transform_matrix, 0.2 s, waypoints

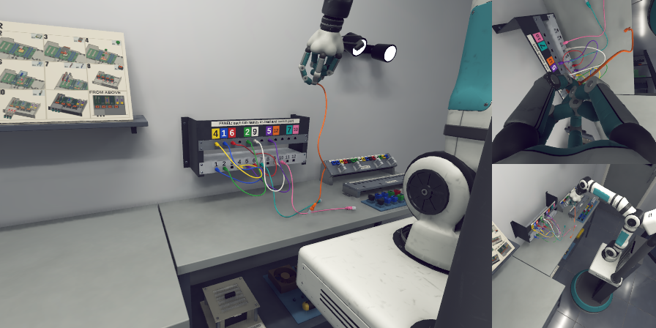R 551 -102 1342, 41 -9 -91, -21 96 -18, 7, tips 0 -2 139, -14 5 115, 6 11 139, -7 18 142, 20 7 90. Base. Camera -139 449 1308, 88 -40 -27, -41 -91 2
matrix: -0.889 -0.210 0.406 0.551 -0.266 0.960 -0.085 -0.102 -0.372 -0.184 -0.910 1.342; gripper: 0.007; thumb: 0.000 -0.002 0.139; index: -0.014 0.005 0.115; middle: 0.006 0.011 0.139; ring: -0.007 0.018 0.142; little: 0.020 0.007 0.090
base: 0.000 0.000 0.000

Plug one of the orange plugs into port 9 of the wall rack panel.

matrix: -0.889 -0.210 0.407 0.552 -0.274 0.956 -0.104 -0.116 -0.367 -0.203 -0.908 1.341; gripper: 0.000; thumb: 0.000 0.015 0.122; index: -0.018 0.006 0.108; middle: 0.002 0.000 0.131; ring: -0.007 0.004 0.137; little: 0.020 0.007 0.093
